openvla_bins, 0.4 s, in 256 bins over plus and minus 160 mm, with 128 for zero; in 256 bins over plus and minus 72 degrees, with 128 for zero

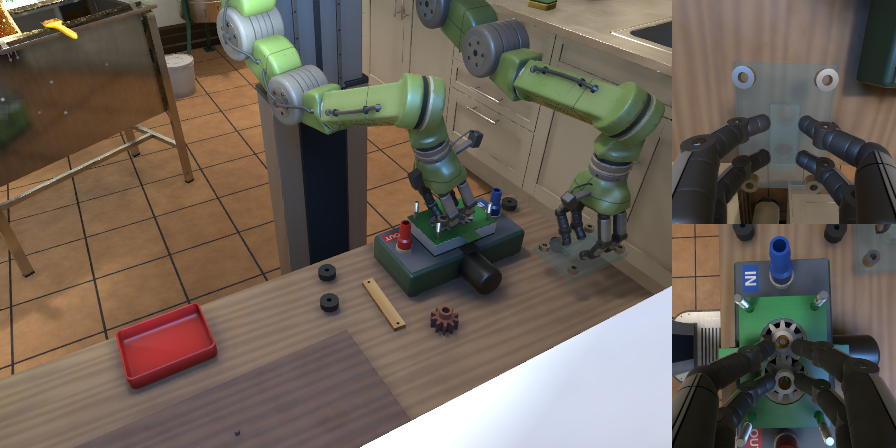R 210 -24 955, 35 62 70, 45 54 -71, 13, tips 18 -15 146, 18 14 146, -18 16 148, -18 -15 148. L 443 34 938, 3 79 61, -46 -54 71, 24, tips 18 20 146, 18 -20 146, -18 -20 146, -18 19 146. Base. Camera 1548, -3 -79 -61

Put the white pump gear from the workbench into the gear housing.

128 128 128 128 128 128 66 128 120 128 128 137 128 128 137 129 128 117 129 128 128 128 128 128 128 18 128 128 128 128 128 128 128 128 128 128 128 128 128 128 128
